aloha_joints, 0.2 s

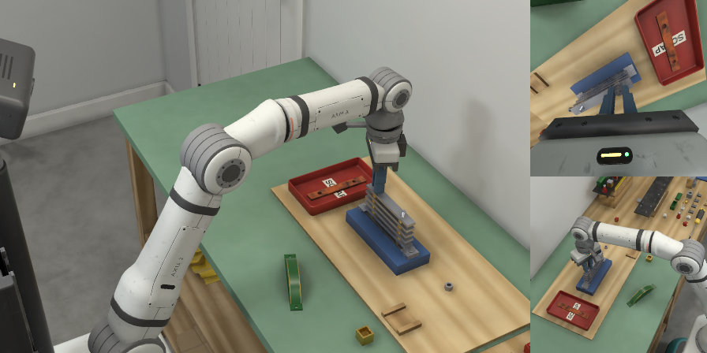R joints -6 25 70 0 85 31, 634 62 130, 0 0 -100, 41 91 0, 13. Torso joints 294. Base. Camera -149 -980 1154, 36 70 -62, 89 -46 -1
[-0.108, 0.445, 1.215, 0.000, 1.486, 0.534, 0.12, 0.294, 0.000, 0.000, 0.000]

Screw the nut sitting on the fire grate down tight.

[-0.107, 0.444, 1.216, 0.002, 1.484, 1.059, 0.00, 0.294, 0.000, 0.000, 0.000]
